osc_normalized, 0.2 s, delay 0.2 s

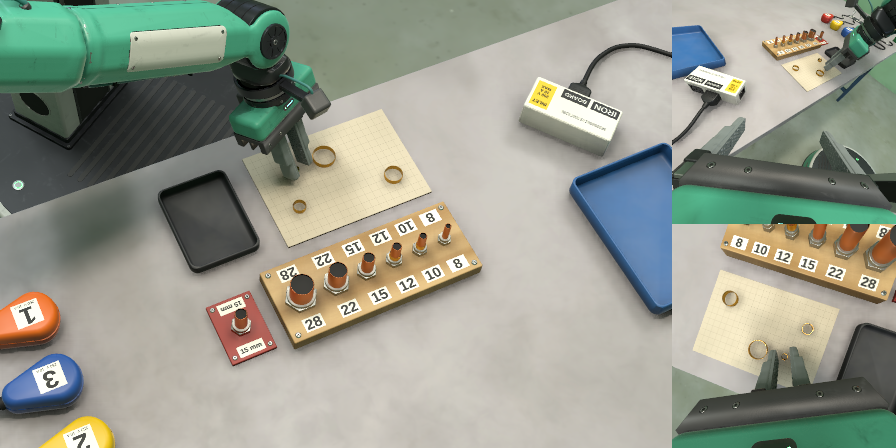R 504 -252 25, 36 -3 -93, -9 -100 0, 18. L 585 99 110, 12 -78 -61, -98 -20 5, 110. Camera 859 -941 1190, -20 47 -86, 87 49 7

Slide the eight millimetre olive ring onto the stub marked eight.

[0.000, -0.003, -0.002, 0.000, 0.000, 0.000, 0.68, 0.000, 0.000, 0.000, 0.000, 0.000, 0.000, -1.00]
